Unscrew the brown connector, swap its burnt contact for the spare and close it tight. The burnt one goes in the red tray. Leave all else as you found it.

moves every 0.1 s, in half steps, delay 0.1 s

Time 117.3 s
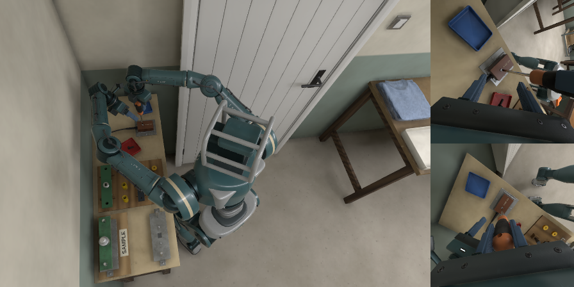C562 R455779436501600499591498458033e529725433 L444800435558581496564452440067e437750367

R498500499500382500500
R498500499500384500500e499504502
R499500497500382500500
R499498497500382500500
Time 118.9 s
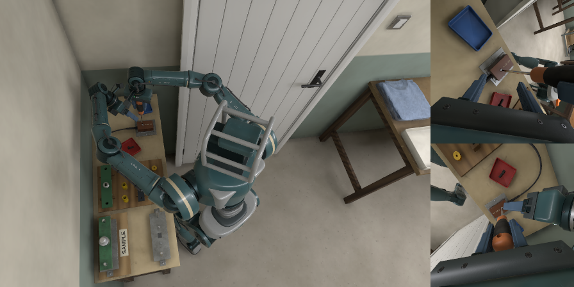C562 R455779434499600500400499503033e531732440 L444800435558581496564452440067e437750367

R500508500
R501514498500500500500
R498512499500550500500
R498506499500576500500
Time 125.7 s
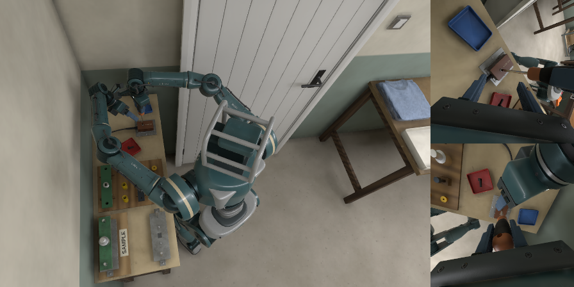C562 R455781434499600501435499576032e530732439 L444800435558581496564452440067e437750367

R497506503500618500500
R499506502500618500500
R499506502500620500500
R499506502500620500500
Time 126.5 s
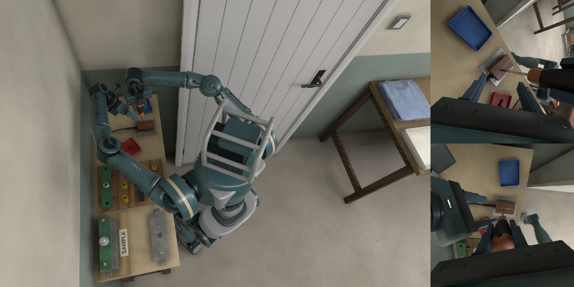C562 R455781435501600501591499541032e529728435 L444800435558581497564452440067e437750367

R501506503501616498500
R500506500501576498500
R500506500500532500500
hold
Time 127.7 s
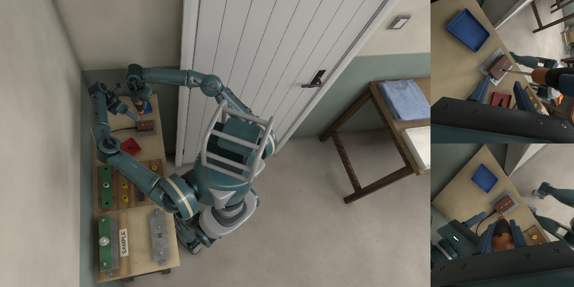C562 R455775435500600500598500479032e531723434 L445797435559581496559454434051e437749366

R547460492507438525500 L527450496546564494500
R555472492509426530500e609454560 L528458496552572494500e495488488
R564472491517414533500e617466560 L535456496561584492500e495488488
R569470486527408534500 L537452495568590492500
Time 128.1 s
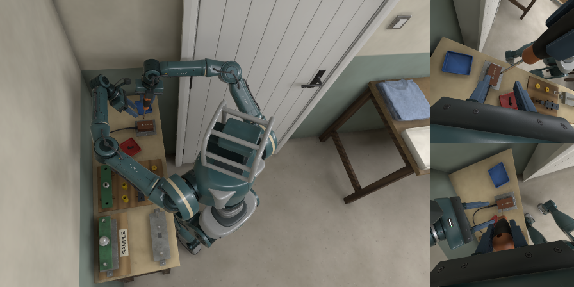C562 R465764434481598501596518523032e550712444 L450784434559581497520482404051e436745364

R571470487535408536500 L537452495571592493500
R571472489541410536500 L538452493571592493500
R573470489548412534500 L540452494571592493500e499496497
R573470489554416534500 L537452495571592493500
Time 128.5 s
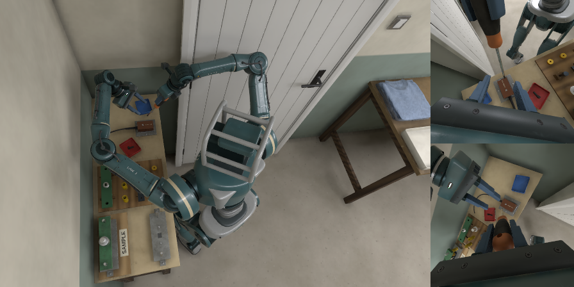C562 R480757432453588502551525582032e577711456 L459774433561579498454532417051e435745361

R573470489560420536500 L537450495572594491500
R560476490552438529500 L539452496572592491500
R531488495525470512500 L539454496573590494500e504500508
R505498497506492502500 L535452494573590494500e507496511
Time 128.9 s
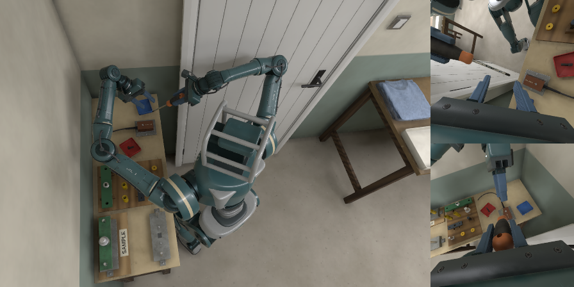C562 R493751430432574503499495600032e600719462 L466764432563578497423561480051e435746363

L535452494573590494500e510500516
L537454495576590493500e509502518
L540452494576588493500e508500513
L540458494571582493500
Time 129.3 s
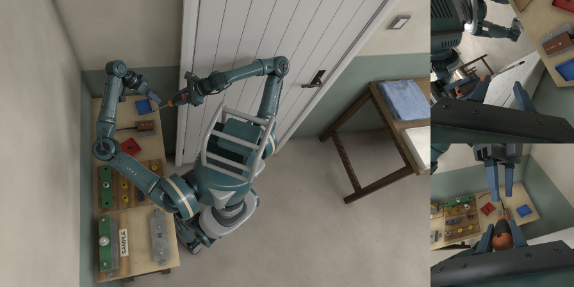C562 R495750430430571502491488599032e601719462 L475753430564577498447546572051e437745365

L542472494563574495500
L545496496547556496500
L551526497528532498500
L551546497511512499500
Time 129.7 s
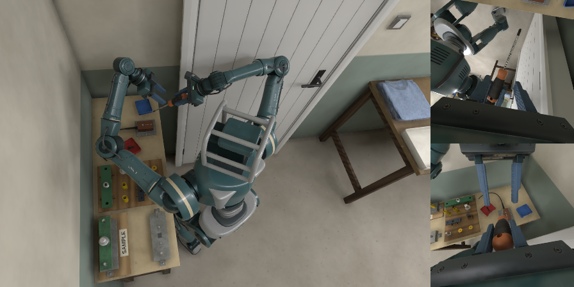C562 R495750430430571502491489599032e601719462 L484747429565576498497506600051e439747369

L543546497
L530534499
L515516500
hold
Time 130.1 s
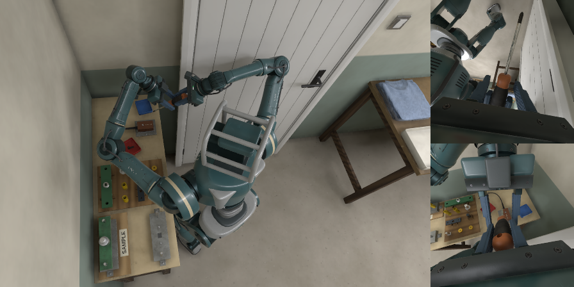C562 R495750430430571502491489599032e601719462 L494756429565576498502501600051e438754369

hold
L498500499500500500460
L498500499500500500460
L500500500500500500460
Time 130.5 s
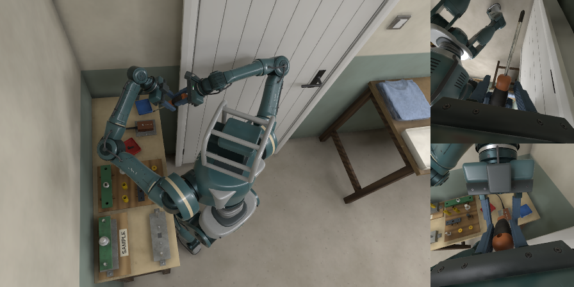C562 R495750430430571502491489599032e601719462 L494757429565576498502501600048e438754369

L500500500500500500461
hold
hold
hold
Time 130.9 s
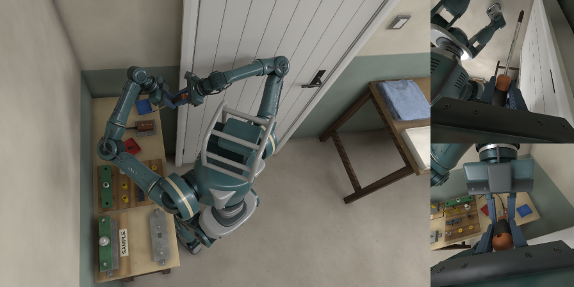C562 R495750429430571502491489599032e601719462 L494757429565576498502501600028e438754369

hold
R499500502500500500517
hold
hold
hold
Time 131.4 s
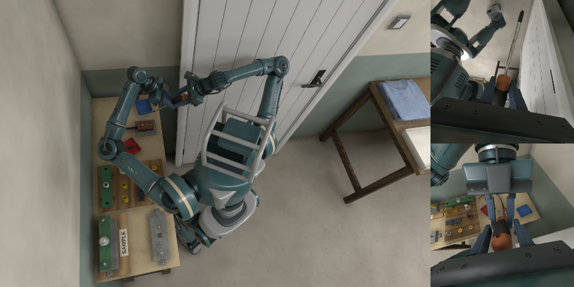C562 R495750430430571502491489599050e601719462 L494757429565576498502501600028e438754369

R513488498
R539462498
R559442498e552496483
R566434498
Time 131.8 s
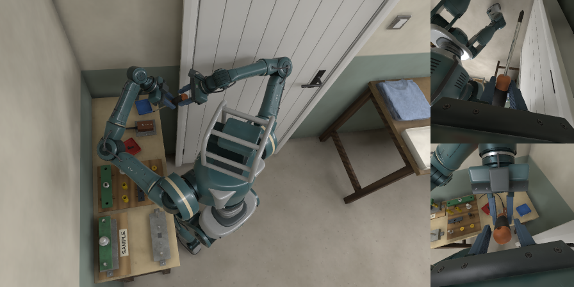C562 R501745430430571502491489599049e604719462 L494757429565576498502501600028e438754369

R551446497
R525474500
hold
hold
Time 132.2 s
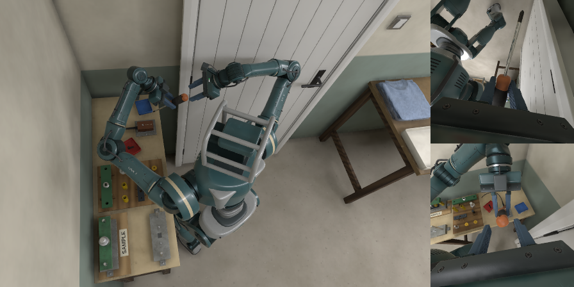C562 R510736429430571502491489599049e613720459 L494757429565576498502501600028e438754369

hold
B498500500
B492502500
B483505499
B472508499
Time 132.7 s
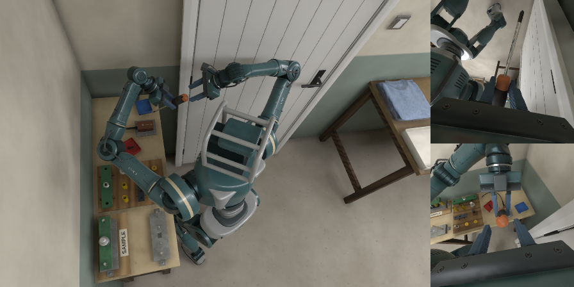C562 R510736429430572502491489599049e614720458 L494757428565576497502501600028e439754368

B462510499
B455512498
B448514498
B443515498
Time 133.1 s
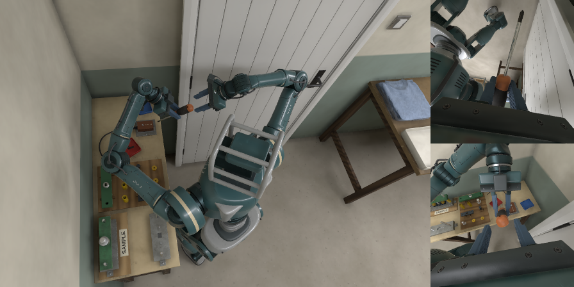C562 R517736414430572502491489599049e621720443 L501757414565576497503501600028e445754354

B439517498
B436518497
B434518497
B435517497
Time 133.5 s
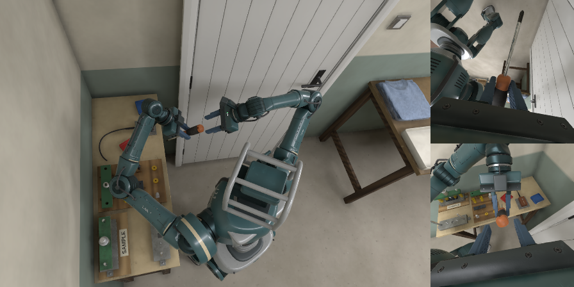C562 R528736389430571502492489599049e632720418 L513757389565576497503501600028e457754330

B437517498
B441516498
B445515498
B451513498
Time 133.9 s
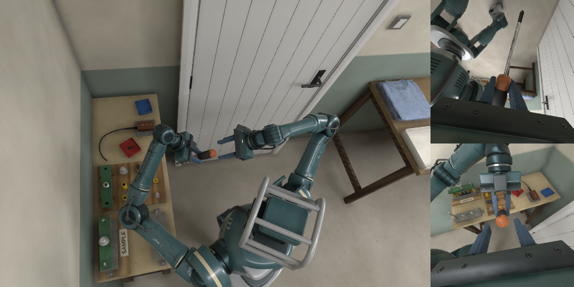C562 R541736363430571503493489599049e645719391 L525757363565576496504501600028e468754305

B460511498
B468509499
B476506499
B486503499
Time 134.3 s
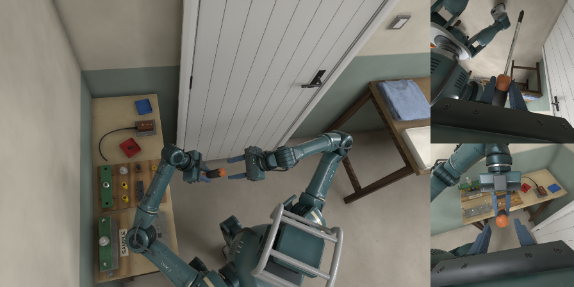C562 R549736346430571504494489599049e653719373 L533757346565576496505501600028e476754287

hold
hold
hold
hold
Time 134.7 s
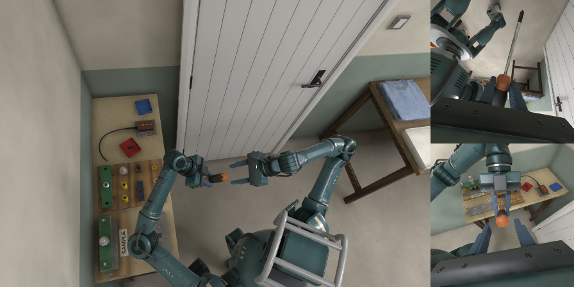C562 R550736343430571504494489599049e655719370 L535757343565576496505501600028e478754284

hold
hold
L458518468517520512500
L416534435532540525500e455504431
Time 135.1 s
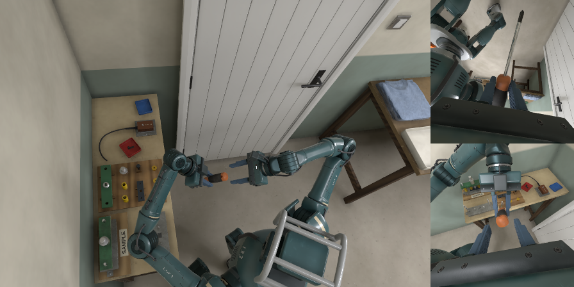C562 R550736343430571504494489599049e655719370 L535757343565576496505501600028e478754285

L397540421535548528500e446482405
L398538424533552529500e454470401
L400538424530554531500e462474400
L402538425526554531500e472478403
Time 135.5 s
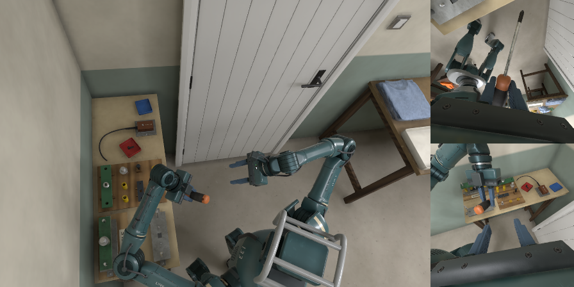C562 R550736343430571504494489599049e655720370 L518764329551586497534483592028e467752266

L398538424521556532500e479482401
L400536424519556531500e487486403
L400536424516558530500e492496405
L401538427512558529500e497510411
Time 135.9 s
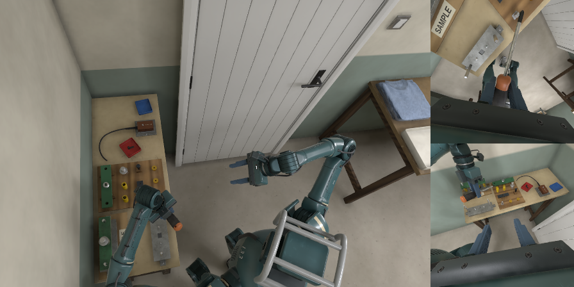C562 R550736343430571503494489599049e655720370 L493773311525597499576481562028e463749244

L412544434508554528500e500524420
L428552444505544523500e505522426
L449562461503532516500e505526443
L469574478501520511500e504528459
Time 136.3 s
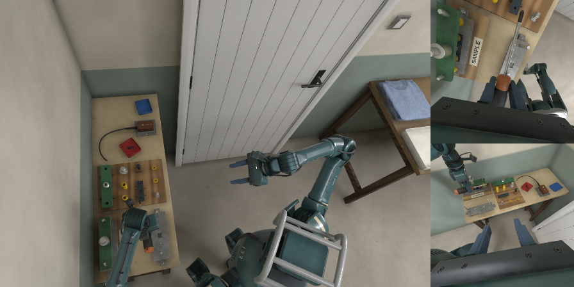C562 R550736343430571503494489599049e655720370 L476782298507600499595494531028e463752226

L486584491e503524476
L497588497
L501590498500502500500
L502590501
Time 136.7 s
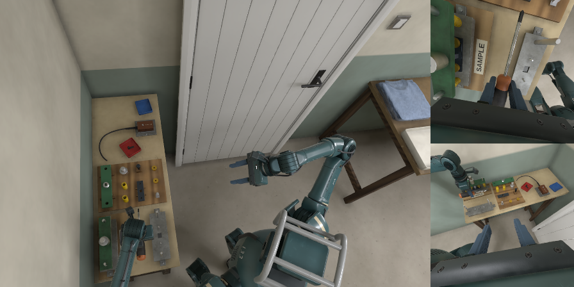C562 R550736343430571504494489599049e655720370 L470801293500600499598500519028e464758220

L502586501502500501500
L501576498
L501554498
L500534500
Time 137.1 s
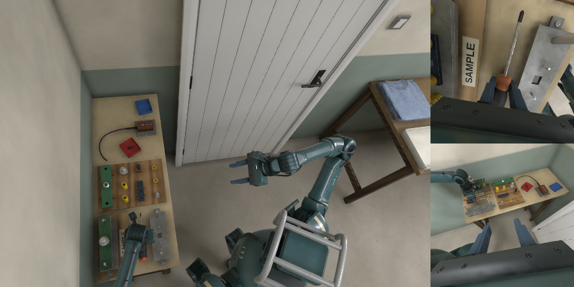C562 R550736343430571504494489599049e655720370 L470820293500600500598500519028e464763219

L500516500
hold
hold
hold
hold
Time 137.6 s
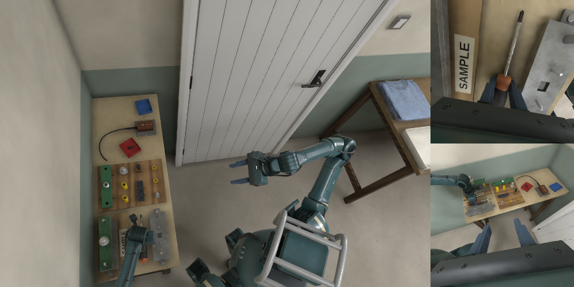C562 R550736343430571504494489599049e655720370 L470824293500600500598500519028e464765219

hold
L499498502
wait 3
L500500500500500500513
hold
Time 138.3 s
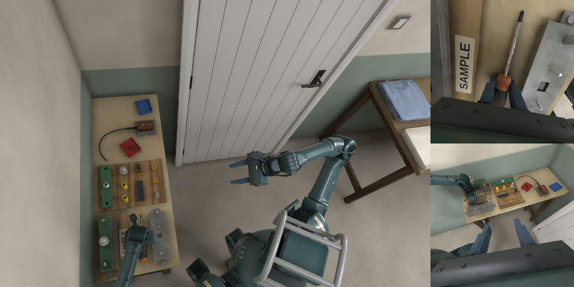C562 R550736343430571504494489599049e655720370 L470824293500600500598500519028e464765219

hold
hold
L500470500
L500420500
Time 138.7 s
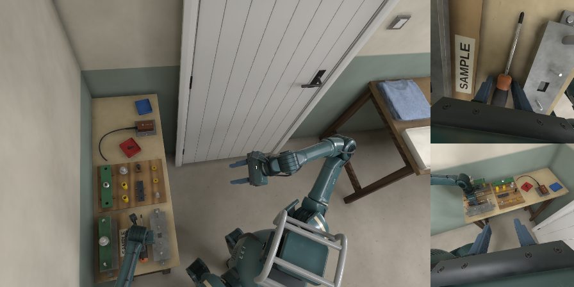C562 R550736343430571504494489599049e655720370 L470824293500600500598500519041e464765219

L499384502
L499374502
L499374502
L500374500
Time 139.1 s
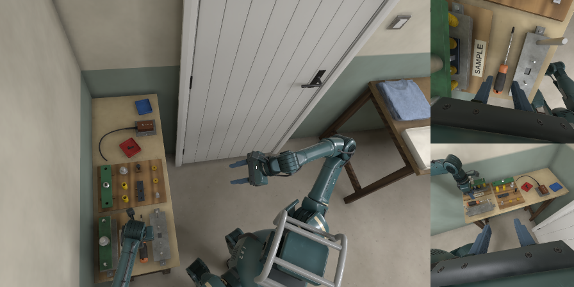C562 R550736343430571504494489599049e655720370 L470799293500600501598500519041e464759220

L500374500e497456529
L499376502e498454533
L499404502e500458525
L500456500
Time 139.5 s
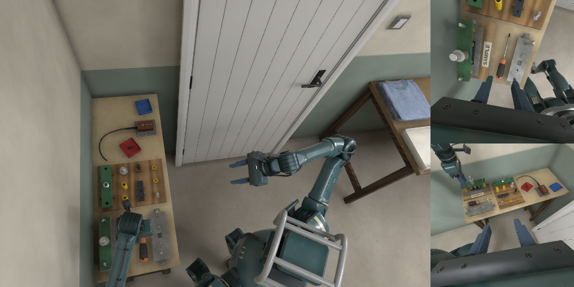C562 R550736343430571504494489599049e655719370 L470772293500600501598500518041e463751225

hold
hold
hold
hold
hold
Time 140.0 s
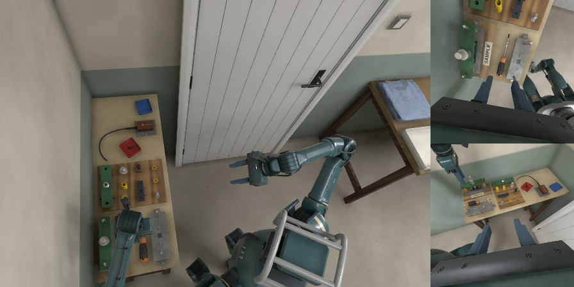C562 R550736343430571504494489599049e655719370 L470769293500600500598500518041e463748227

L500502500
hold
L500502500
hold
hold
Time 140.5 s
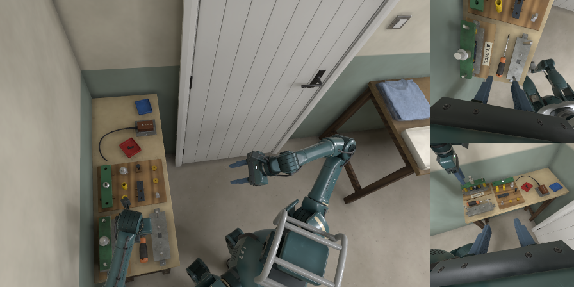C562 R550736343430571504494489599049e655719370 L470770293500600500598500519041e463748227

hold
hold
hold
hold
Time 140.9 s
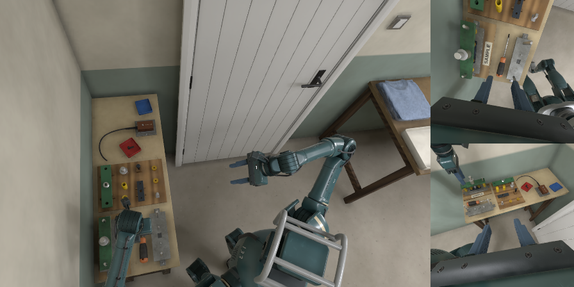C562 R550736343430571504494489599049e655719370 L470770293500600500598500519041e463748227

done
